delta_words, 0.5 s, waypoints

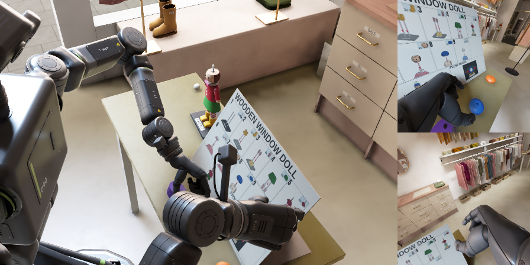R 155 607 432, 30 65 70, 92 0 -39, 24, tips 15 20 124, 15 74 125, 6 43 74, -10 40 66, -21 39 60. L -10 920 667, -2 73 -68, -100 0 4, 44, tips 15 -7 124, 15 -87 125, 6 -44 74, -10 -40 66, -22 -39 59. Base. Camera 982, 1 70 72, 100 -1 0

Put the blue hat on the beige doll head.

R right 0 close 1t500500500i500500500m500500500l500500500 L left 3 down 17 near 14 cw 2 close 1t500498500i500501500m500500500r500500500l500500500 B500500500
